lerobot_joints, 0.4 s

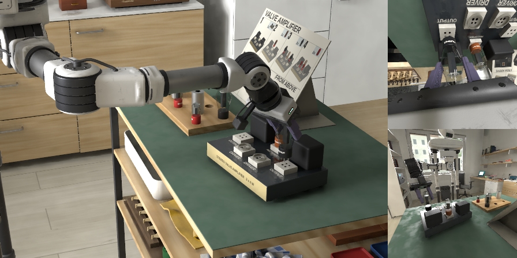R joints 80 90 -91 90 -76 54 157, 819 -256 155, 53 29 -80, -48 88 0, 45. Torso joints 638. Base. Camera 262 -1538 773, 23 89 -41, 97 -25 0
{"j1.pos": 79.6, "j2.pos": 90.4, "j3.pos": -91.1, "j4.pos": 89.5, "j5.pos": -75.9, "j6.pos": 54.1, "j7.pos": 156.6, "grip.pos": 41, "t1.pos": 637.8, "forward.pos": 0.0, "left.pos": 0.0, "turn_left.pos": 0.0}

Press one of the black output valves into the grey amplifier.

{"j1.pos": 79.6, "j2.pos": 90.1, "j3.pos": -91.7, "j4.pos": 89.6, "j5.pos": -76.5, "j6.pos": 53.4, "j7.pos": 156.8, "grip.pos": 32, "t1.pos": 638.2, "forward.pos": -0.1, "left.pos": -0.1, "turn_left.pos": 0.0}
